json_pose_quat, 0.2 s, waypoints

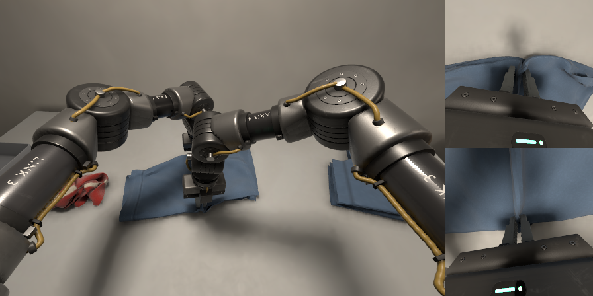R 495 103 25, 7 15 -99, 31 -94 -12, 9. L 706 138 20, 29 6 -96, 23 -97 1, 19. Base. Head 5 42. Camera 133 7 577, 74 6 -67, 9 -100 0
{"right": {"position": [0.495, 0.103, 0.025], "rotation": [0.069, -0.985, -0.153, -0.045], "gripper": 0.009}, "left": {"position": [0.706, 0.138, 0.020], "rotation": [0.013, -0.982, -0.117, -0.149], "gripper": 0.019}, "base": [0.000, 0.000, 0.000], "head": [0.087, 0.732]}

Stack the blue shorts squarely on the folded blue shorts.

{"right": {"rotation": [0.070, -0.986, -0.145, -0.045], "gripper": 0.006}, "left": {"position": [0.706, 0.138, 0.019], "rotation": [0.013, -0.982, -0.116, -0.149], "gripper": 0.025}, "base": [0.000, 0.000, -0.001], "head": [0.085, 0.734]}
